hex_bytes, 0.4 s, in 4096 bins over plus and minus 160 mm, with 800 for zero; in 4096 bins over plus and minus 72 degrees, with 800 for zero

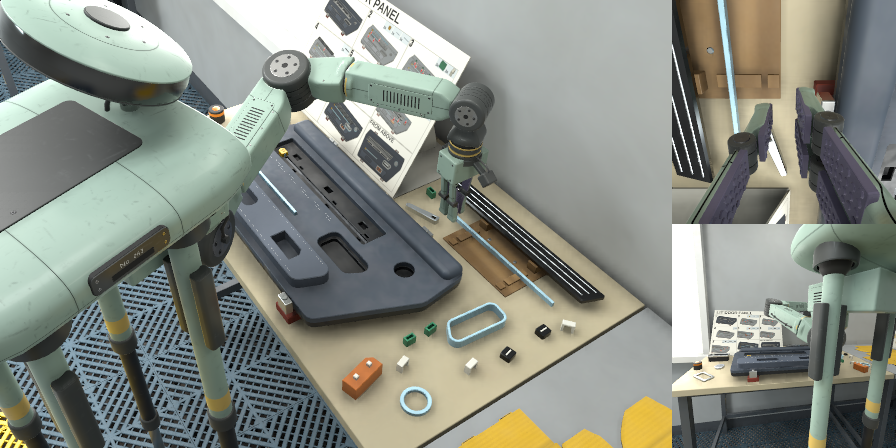R 246 970 1065, -1 100 0, -84 -1 -54, 18. Base. Camera 1903, 0 69 72, 100 0 0

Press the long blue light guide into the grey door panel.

B1357E9DA800800800D98800800800
